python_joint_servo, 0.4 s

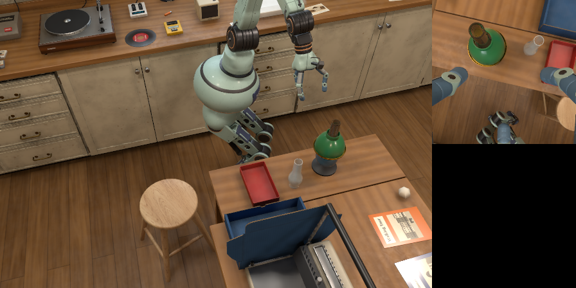R joints 53 -4 109 13 46 108, 300 -355 1137, 28 -30 -91, -94 -26 -20, 95, tips 0 -56 147, 48 28 147, -48 28 147. Torso joints 239. Base. Camera 306 -1523 2130, -20 63 -75, 96 27 -3
arm.servo_j([0.924, -0.078, 1.910, 0.229, 0.799, 1.893])
arm.gripper.move(0.095)
arm.move_thumb(0.000, -0.056, 0.147)
arm.move_index(0.048, 0.028, 0.147)
arm.move_middle(-0.048, 0.028, 0.147)
torso.move(0.239)
base.move(0.000, 0.000, 0.000)

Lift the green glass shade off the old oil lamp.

arm.servo_j([0.923, -0.077, 1.909, 0.226, 0.799, 1.895])
arm.gripper.move(0.096)
base.move(0.079, -0.010, -0.102)
